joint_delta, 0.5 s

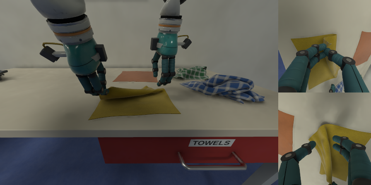R joints 118 52 -95 104 -95 67 63, 534 -75 873, 24 4 -97, -93 -28 -24, 41, tips 0 -30 145, 12 27 148, -12 28 148. L joints 103 60 -83 133 -122 83 100, 453 113 861, 45 0 -90, 90 0 45, 0, tips 0 6 145, 12 -4 147, -12 -2 147. Torso joints 414. Base. Head 0 26. Camera 192 0 976, 90 0 -44, 0 -100 0

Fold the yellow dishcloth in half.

R490387540225658592197497t500502500i500499499m500498499 Lt500472483i500523487m500521488 B500500500
